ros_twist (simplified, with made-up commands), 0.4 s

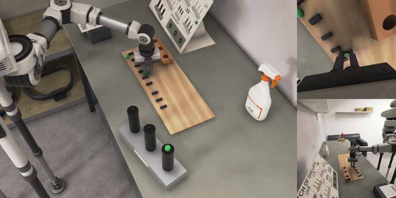R 737 82 23, 0 0 -100, 97 -26 -1, 18. Base. Camera 318 -953 1209, 23 58 -78, 91 -42 -4

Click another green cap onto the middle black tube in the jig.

twist: {linear: {x: -0.004, y: -0.009, z: 0.037}, angular: {x: 0.00, y: 0.00, z: 0.00}}
gripper: {position: 0.000}
cmd_vel: {linear: {x: 0.000, y: 0.000}, angular: {z: 0.000}}
